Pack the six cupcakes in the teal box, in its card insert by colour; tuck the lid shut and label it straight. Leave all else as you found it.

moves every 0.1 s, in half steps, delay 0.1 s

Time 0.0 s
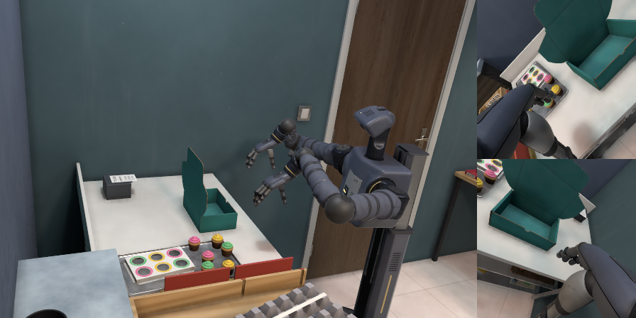C521 R544681716500600500401500484096t515488623i521606624m504606625r487607622l472604602e588671788 L549684633500600500599500516096t515512623i521394624m504394625r487393622l472396602e595650560

hold
R500496500 L500496500
R500484500e500484500 L500484500e500484500
R500470500e500468500 L500470500e500468500
R502458500e498460500 L502458500e500460500
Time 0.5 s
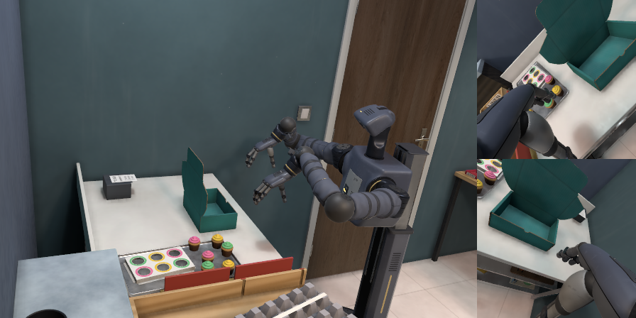C521 R543679716500600500401500484096t515488623i521606624m504606625r487607622l472604602e588670788 L548681633500600500599500516096t515512623i521394624m504394625r487393622l472396602e594648560

R502454500e497462497 L502454499e500460500
R500452498e497458497 L500452500e500458500
R500456498e498456500 L500456500e500458500
R500460500e500460500 L500460500e500460500
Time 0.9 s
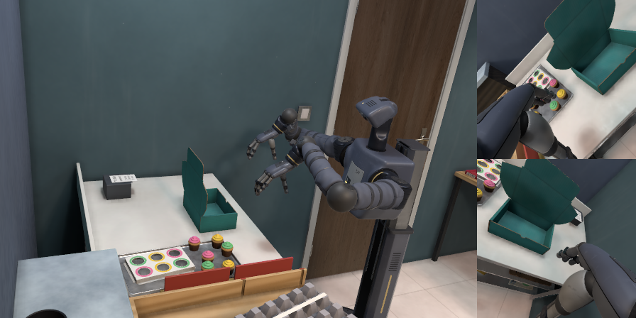C521 R544668715500600500401500484096t515488623i521606624m504606625r487607622l472604602e587661787 L549671633500600500599500516096t515512623i521394624m504394625r487393622l472396602e595639560

R500462500e500462500 L500462500e500462500
R500462500e500462500 L500464500e500462500
R500462500e500462500 L500462500e500462500
R500464500e502464500 L500464500e500464500
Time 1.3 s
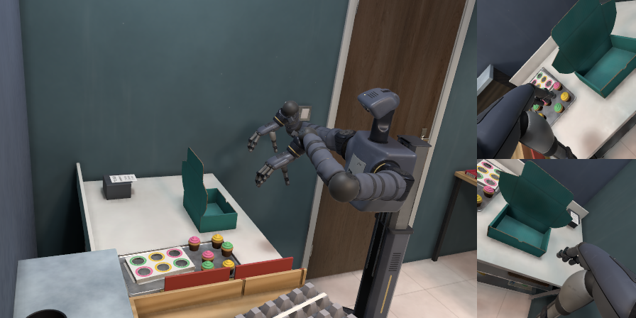C521 R543660716500600500401500484096t515488623i521606624m504606625r487607622l472604602e587652787 L549663633500600500599500516096t515512623i521394624m504394625r487393622l472396602e595630560

R500464500e502462500 L500464500e500462500
R500464500e503462503 L500464500e500462500
R502474500e505464503 L500472500e500466498
R502488500e505480503 L502488500
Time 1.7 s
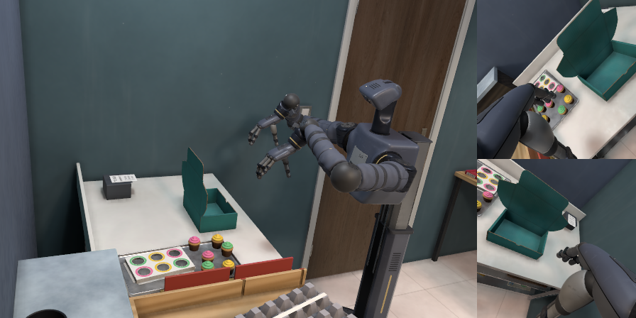C521 R543652716500600500401500484096t515488623i521606624m504606625r487607622l472604602e587644788 L548655633500600500599500516096t515512623i521394624m504394625r487393622l472396602e594622560

hold
hold
L499498498
hold
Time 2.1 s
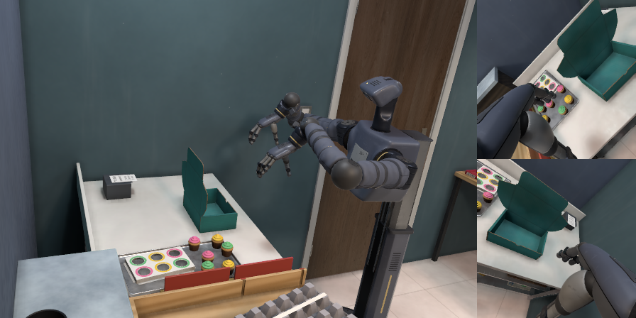C521 R544652716500600500401500484096t515488623i521606624m504606625r487607622l472604602e588641788 L549654633500600500599500516096t515512623i521394624m504394625r487393622l472396602e595620560

hold
B505500499
B517500496
B530500493
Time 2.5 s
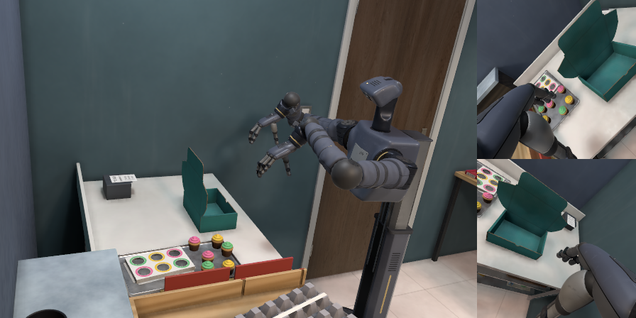C521 R543651716500600500401500484096t515488623i521606624m504606625r487607622l472604602e588641788 L548654633500600500599500516096t515512623i521394624m504394625r487393622l472396602e594620559

B542500490
B552499488
B558499486
B561499487
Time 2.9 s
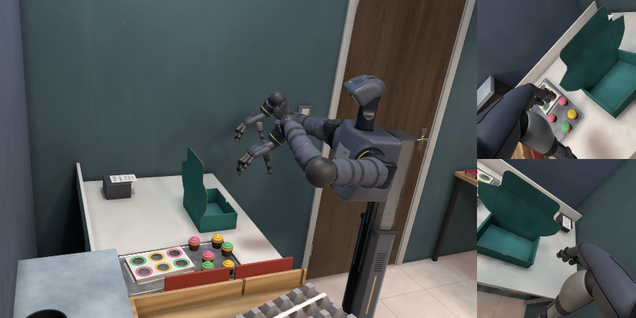C521 R524651717500600500401500487096t515488623i521606624m504606625r487607622l472604602e574641788 L526654634500600500599500513096t515512623i521394624m504394625r487393622l472396602e574620559

B560499488
B556499488
B549500490
B540500492
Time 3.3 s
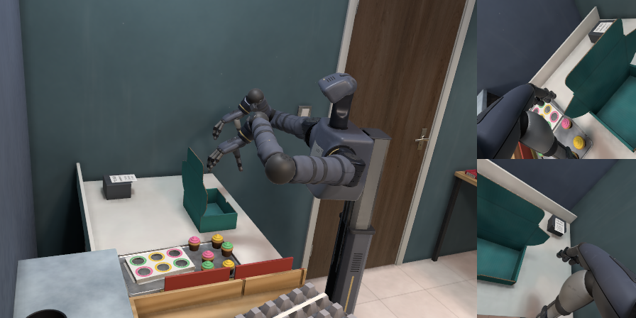C521 R500652718500600500400500491096t515488623i521606624m504606625r487607622l472604602e553641787 L499654635500600500600500509096t515512623i521394624m504394625r487393622l472396602e543620559

B528500493
B514500495
hold
hold
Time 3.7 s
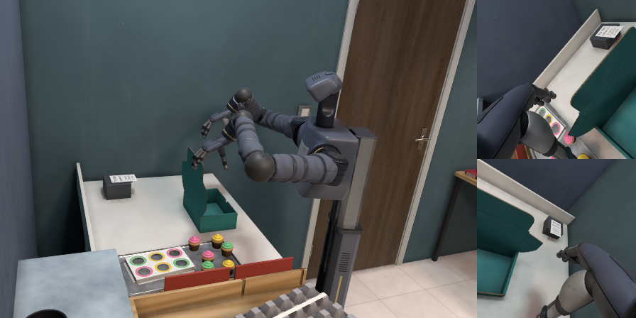C521 R490652719501600500400501492096t515488623i521606624m504606625r487607622l472604602e542641787 L488654636501600500600499508096t515512623i521394624m504394625r487393622l472396602e528620559

hold
hold
hold
hold
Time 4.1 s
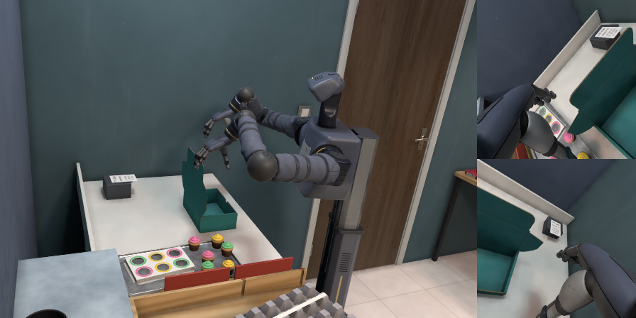C521 R492651719500600500400500492096t515488623i521606624m504606625r487607622l472604602e543641788 L489654636500600500600500508096t515512623i521394624m504394625r487393622l472396602e529619559

hold
L504498501
hold
hold
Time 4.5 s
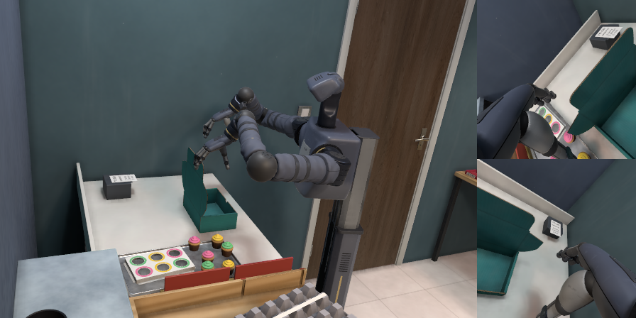C521 R492651719500600500400500492096t515488623i521606624m504606625r487607622l472604602e543641788 L489654637500600500600500508096t515512623i521394624m504394625r487393622l472396602e529620559

Lm500502500
Li498500500m500519499r500511501l500502501
Li496500500m500544485r500542494l502524507
Li495500500m502555462r502563467l506554496
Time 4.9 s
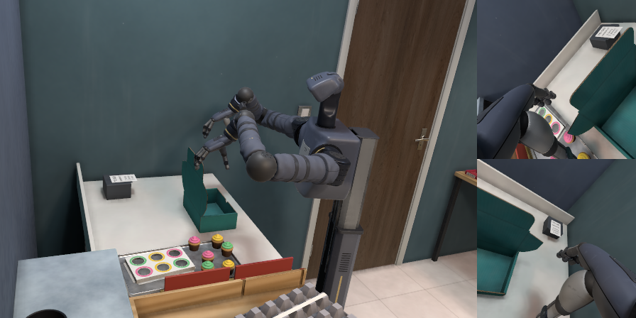C521 R492651719500600500400500492096t515488623i521606624m504606625r487607622l472604602e543641788 L489654637500600500600500508096t515512623i520394624m504406625r487401622l472398603e529620560

Lm502541456r503551448l507561468
Li498500500m502517469r502523457l505538455
Ll501510466
Lm500501494l500499484
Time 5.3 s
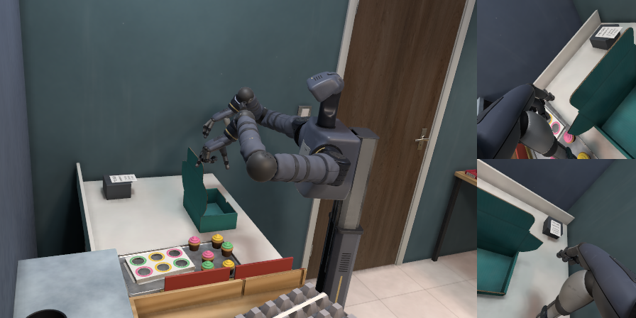C521 R492651719500600500400500492096t515488623i521606624m504606625r487607622l472604602e543641788 L489654637500600500600500508071t515512623i516395624m506456579r490461572l479462570e529619560

Lt500499500i500501500m500500496r500499495
R498500510 L492508490500496500500t500491501i500509501m500500497l501500496
R490500522 L482522475500490500500t500487501i500511501
R485500533 L468540457500480498500t500485501i500515501
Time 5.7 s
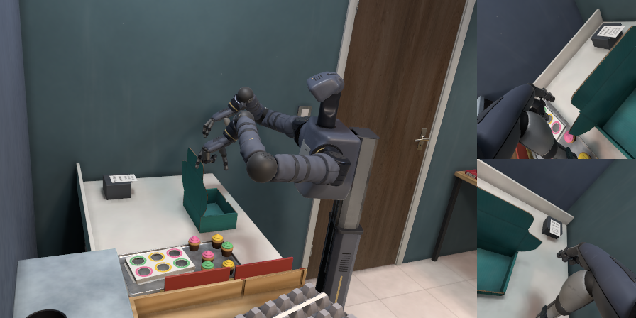C521 R491651721500600500400500492096t515488623i521606624m504606625r487607622l472604602e543641788 L488655635500600500600500510063t515507624i516401625m506456575r490460567l479461560e529620559

R483500541 L453558441499470498500t500493501i500508501m500500499r500500499
R483500541 L444568430499462498500t501478500i501523500m500500497r500500497l500500498
R485500535 L443570425500458498500t500492500i500506500m500500499r500500499l500501500
R490500524 L443570424500458500500t501478498i501519498m500500498r500500498l500500499
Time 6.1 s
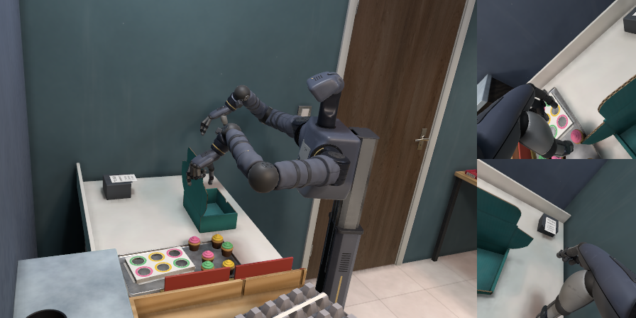C521 R487651729500600500400500492096t515488623i521606624m504606625r487607622l472604602e549641792 L478668622502600500594498533034t516488625i516421626m506456573r490460565l479461558e531627555

L445570424498460500500t499508500i499490500m500500502r500500502l500500501e503524495
L447570425498460500500t499510500
L448568423498460500500i499487500
L448568423500462502500
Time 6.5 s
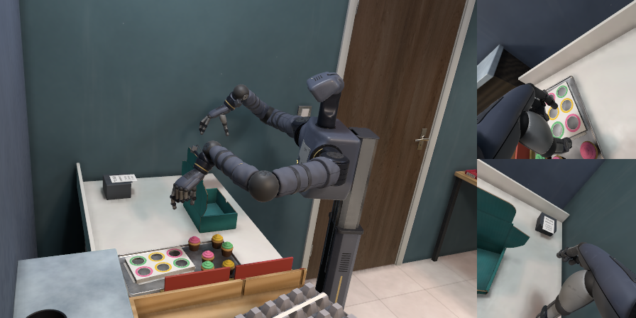C521 R487651731500600500400500492096t515488623i521606624m504606625r487607622l472604602e551641793 L466684605503600500579497561040t515490625i515415626m506456574r490460566l478461559e531633554

L448568423500462502500
L450568421500462502500
L450566421497462503500
L451568424497460503500e485528527
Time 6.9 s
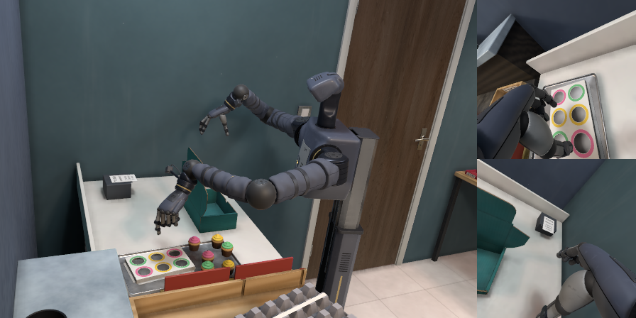C521 R487651731500600500400500492096t515488623i521606624m504606625r487607622l472604602e551641793 L454699587503600501559498581044t515493625i515413625m506456575r490460566l478461559e531641555

L454572428499460504500e478530538
L466568446499464504500e479534540
L481556470499472504500e482530537
L492534490500482502500
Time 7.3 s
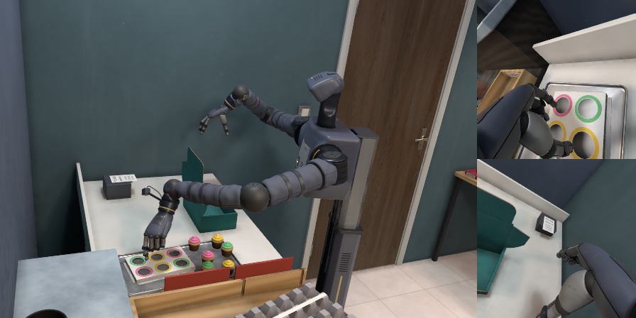C521 R486651731500600500400500492096t515488623i521606624m504606625r487607622l472604602e552640793 L446714573501600500533499594044t515493625i515413625m506456575r490460566l478461559e527648563

L499514498
hold
hold
L500500500
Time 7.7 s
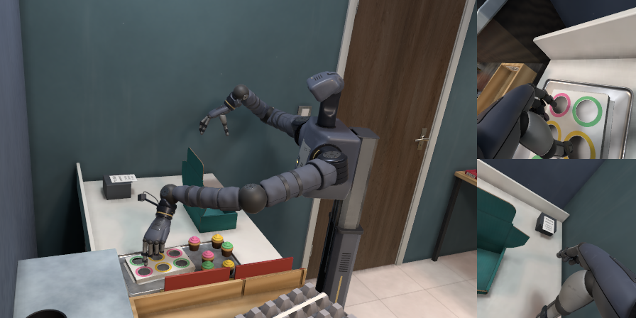C521 R487651731500600500400500492096t515488623i521606624m504606625r487607622l472604602e552640793 L445717572501600500528500596044t515493625i515413625m506456575r490460566l478461559e525650566

L498514500
L498530500
L500536500
L500532502
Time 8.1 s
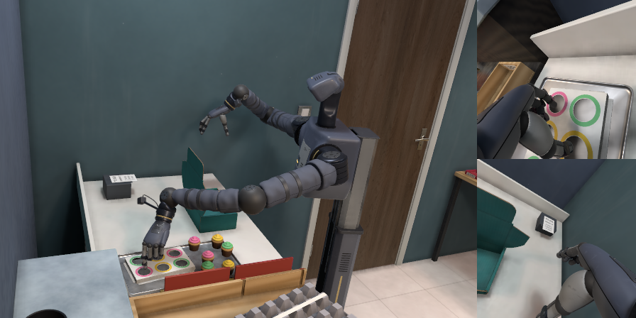C521 R487651731500600500400500492096t515488623i521606624m504606625r487607622l472604602e552640793 L445721572501600500528500596044t515493625i515413625m506456575r490460566l478461559e525652567

L500518502
hold
hold
Lt500496500i500504500
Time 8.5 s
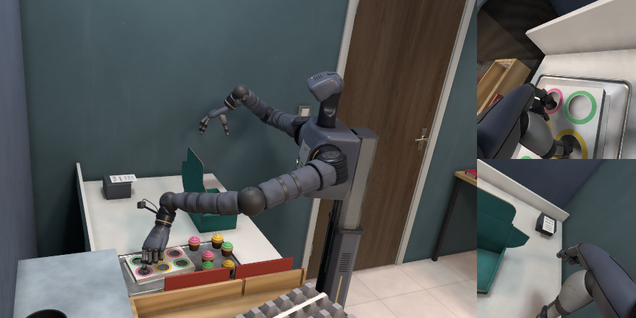C521 R487651731500600500400500492096t515488623i521606624m504606625r487607622l472604602e552640793 L445725573500600500528500596044t515493625i515413625m506456575r490460566l478461559e525654569

Lt500489500i500512500
Lt500489500i500512500
Lt500490500i500512500
Lt500491500i500512500
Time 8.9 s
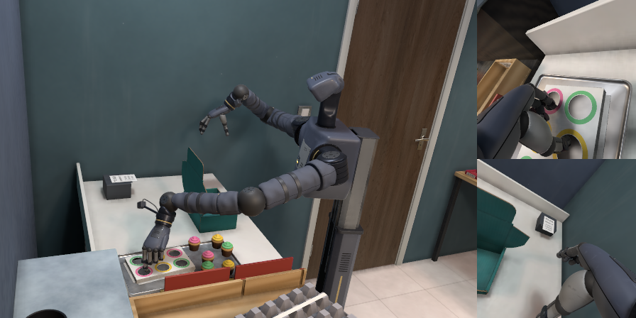C521 R487651731500600500400500492096t515488623i521606624m504606625r487607622l472604602e552640793 L445725572500600500528500596028t515484625i515424626m506456575r490460566l478461559e525654568

Lt501491500i500508500
Lt501500500i500502500
Lt501497499i501505499m500500499r500500499
Lt500493498i501510497m500500497r500500497l501500498
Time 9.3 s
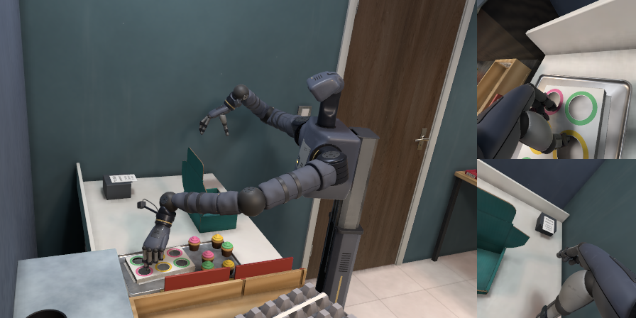C521 R487651731500600500400500492096t515488623i521606624m504606625r487607622l472604602e552640793 L445725572500600500528500596022t515480625i515429626m506456574r490460566l478461559e525654568

Lt500489497i501511497
L500496498m500500497r500500497l501499497
L500480498t501487498i501510498m500500497r500500497
L502460500t501488498m500500497r500500497l501500498
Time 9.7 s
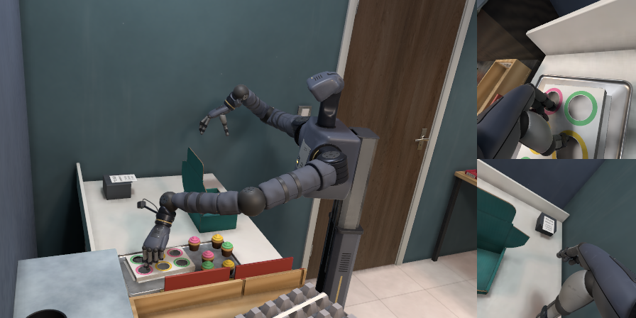C521 R487651731500600500400500492096t515488623i521606624m504606625r487607622l472604602e552640793 L445724572500600500528500596019t515478624i515433625m506456571r490460563l479460557e525654568

L503446503500504498500m500500497r500500497l500500498
L507440504501510496500i501511498m500500497r500500497l500500498e504464476
L531434510503520488500
L555432520504532483500t501490498m500500497r500499497l500499498
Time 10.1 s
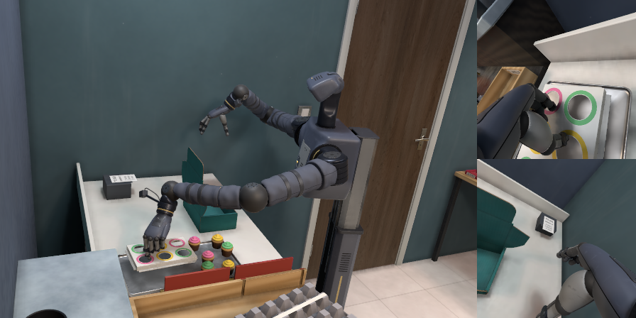C521 R487651731500600500400500492096t515488623i521606624m504606625r487607622l472604602e551640793 L447712573503600501534499594018t515478624i515432625m506456567r490460559l479460554e526649564

L577446530505536481500
L590464537505536481500m500500497l500499498
L596478543506534483500e539482452
L596488545506532485500m500499498r500499499l500499499e538484458
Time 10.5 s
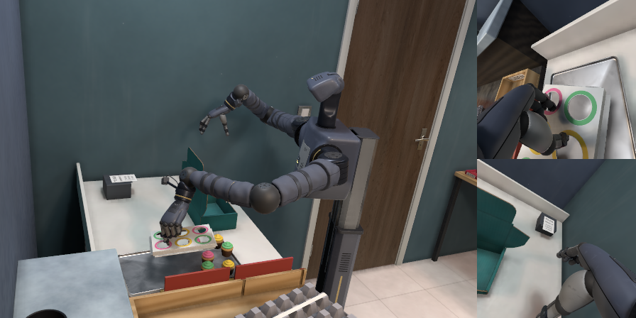C521 R487651731500600500400500492096t515488623i521606624m504606625r487607622l472604602e551640793 L464702580516599501556490582019t515478624i515433625m506456564r490459557l478459552e533642552

L597494549503530486500
L595496555503530488500
L592498559504532491500t500489498r499498499
L589498562506532491500
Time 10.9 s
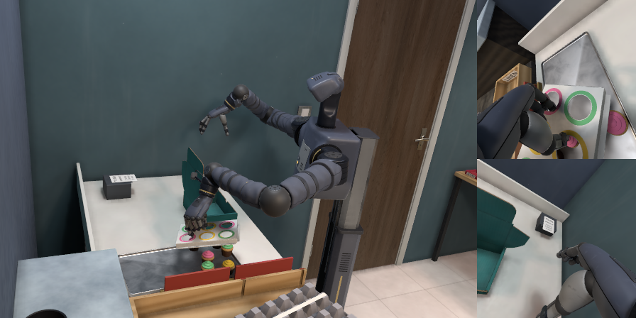C521 R487651731500600500400500492096t515488623i521606624m504606625r487607622l472604602e551640793 L485700591524597499573483566019t515478624i515433625m506455562r490458556l478458551e541640545

L586496569506532493500e502498499
L580496576505534497500
L574494583504534499500
L568494588504534499500
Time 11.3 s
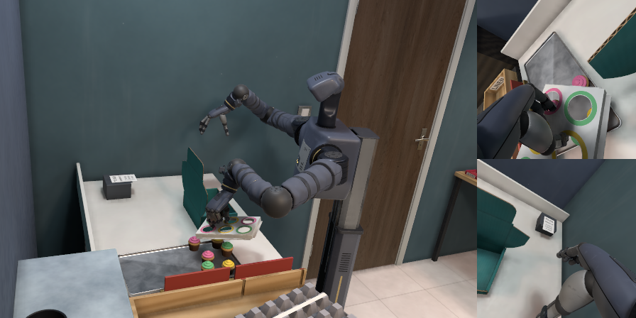C521 R487651731500600500400500492096t515488623i521606624m504606625r487607622l472604602e551640793 L504699606526596496586479545019t514478624i515433625m506455562r490457556l478458551e542641544

L555492592506536501500
L543490598505536505500e449504555
L525488603506534508500e443498570
L508486607506534508500e444498574
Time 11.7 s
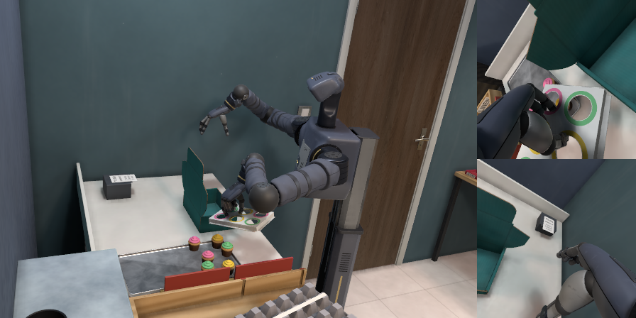C521 R487651731500600500400500492096t515488623i521606624m504606625r487607622l472604602e551640793 L514697624523597492595480523019t514478624i515433625m506455562r490457556l478458551e533642553

L487486606508532510500e452498576
L472486602509530513500
L459488595509526513500
L452490591509524515500
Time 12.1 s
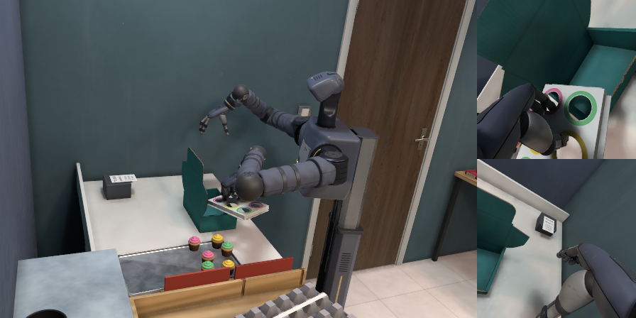C521 R487651731500600500400500492096t515488623i521606624m504606625r487607622l472604602e551640793 L511694650512599493599488496019t514478624i515433625m506455562r490457556l478458551e522642570

L448492592510524517500e478498554
L444494591512524518500e483498551
L441498586515524520500e489506543
L440502580517524521500
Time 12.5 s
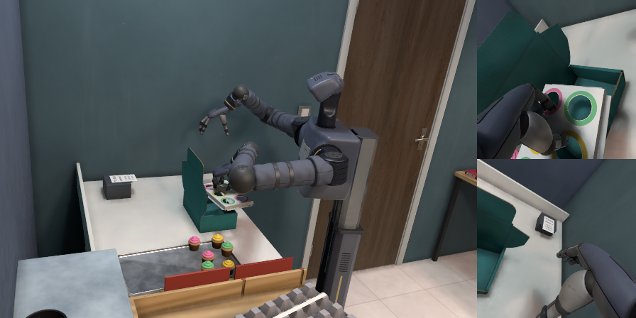C521 R487651731500600500400500492096t515488623i521606624m504606625r487607622l472604602e551640793 L498692671499600500597501477019t514478624i515433625m506455562r490457556l478458551e517642583

L444508556515524520500
L453512531514522518500
L472510512510512511500
L490504499
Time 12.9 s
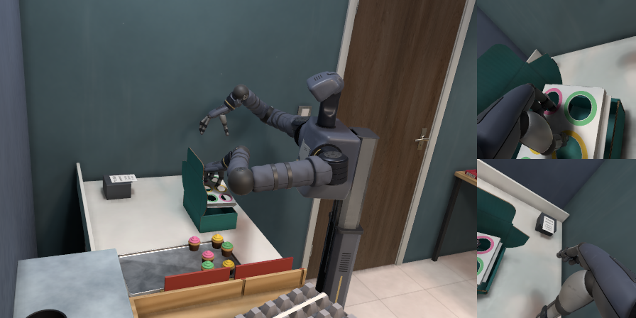C521 R487651731500600500400500492096t515488623i521606624m504606625r487607622l472604602e551640793 L487694683487598511591517462019t514478624i515433625m506455562r490457556l478458551e516645587

hold
hold
L496516499498498500500
L492530498497498497500
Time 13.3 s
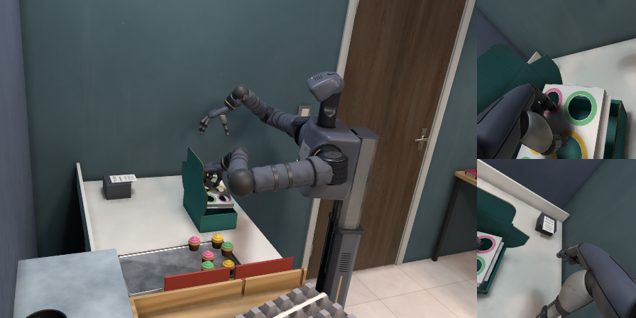C521 R487651731500600500400500492096t515488623i521606624m504606625r487607622l472604602e551640793 L487694683486598512591518462019t514478624i515433625m506455562r490457556l478458551e516646586

L494536499497498497500
L498536500e500512506
L500536500
L500532500
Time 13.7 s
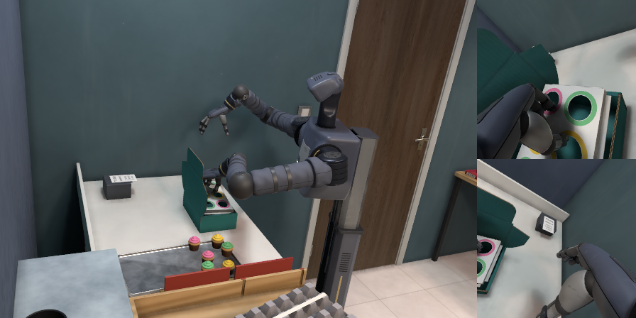C521 R487651731500600500400500492096t515488623i521606624m504606625r487607622l472604602e551640793 L486703682487599510592515463019t514478624i515433625m506455562r490457556l478458551e517649587

L500534500
L500534500
L500534500498500500500
L500536500497500497500
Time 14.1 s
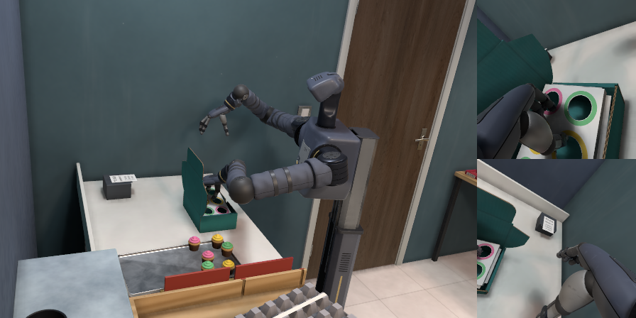C521 R487651731500600500400500492096t515488623i521606624m504606625r487607622l472604602e551640793 L486710682487599510592515463019t514478624i515433625m506455562r490457556l478458551e517654588

L500538502492500492500e497504518
L497540505487500486500
L496540507486502484500
L497538505486502484500
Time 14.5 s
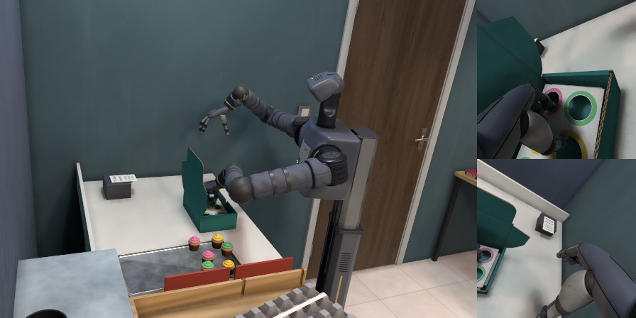C521 R487651731500600500400500492096t515488623i521606624m504606625r487607622l472604602e551640793 L486719683495600502592505462019t514478624i515433625m506455562r490457556l478458551e517656592

L498530501492500490500
L500524500497500495500
hold
hold
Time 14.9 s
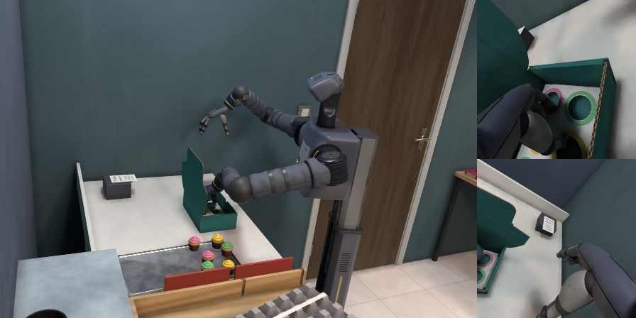C521 R487651731500600500400500492096t515488623i521606624m504606625r487607622l472604602e551640793 L485725683502600497592497461019t514478624i515433625m506455562r490457556l478458551e517658596

L500500500
L500500500
Lt501492499i501508498
Lt500497500i500503500
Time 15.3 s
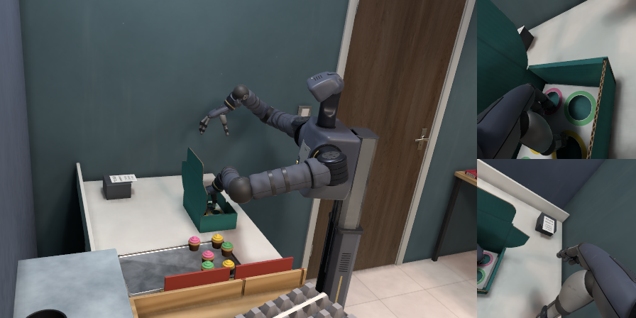C521 R487651731500600500400500492096t515488623i521606624m504606625r487607622l472604602e551640793 L485726683502600497592497461019t514478624i515433625m506455562r490457556l478458551e517658596

Lt500501500i500499500
Lt500501500i500498500
Lt500503500i500497500
Lt500504500i500496500
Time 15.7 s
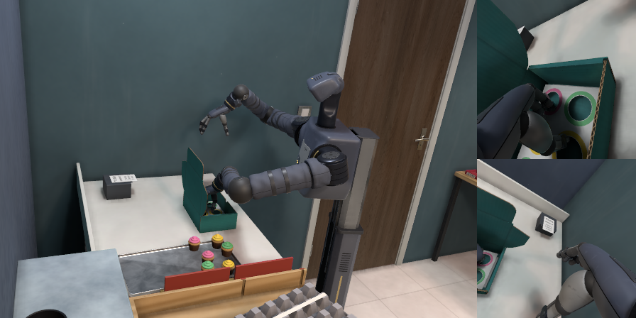C521 R487651731500600500400500492096t515488623i521606624m504606625r487607622l472604602e551640793 L485725683502600497592497461023t514480624i515430625m506455562r490457556l478458551e517658596

Lt501512500i501485500m500501505r500502504l501502503
Lt501514500i500484500m500502507r500501503l500501503
Lt501509500m500502508r500502507l501502505
Lm500500506r500500504l500501503
